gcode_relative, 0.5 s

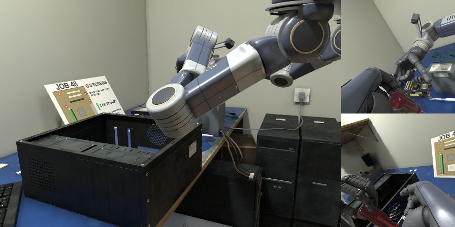R 571 14 277, -63 66 -41, 70 71 6, 70, tips 15 -11 123, 16 105 124, 6 44 77, -10 40 66, -21 39 60. L 515 66 297, 33 -30 -90, -82 37 -43, 24, tips 15 -29 124, 22 -69 125, 4 -67 125, -13 -62 121, -28 -65 109. Base. Camera -177 801 411, 72 -65 -24, -67 -74 -2

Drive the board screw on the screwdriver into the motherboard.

T1 G91 G1 X1.4 Y5.9 Z-9.2 A-1.2 B-0.6 C-2.1 S59.4
T1 M100 (thumb) -0.1 12.2 1.8
T1 M100 (index) 0.0 -10.9 2.6
T1 M100 (middle) 0.5 0.1 -1.0
T2 G91 G1 X-2.6 Y4.5 Z8.0 A0.0 B0.1 C0.5 S9.2
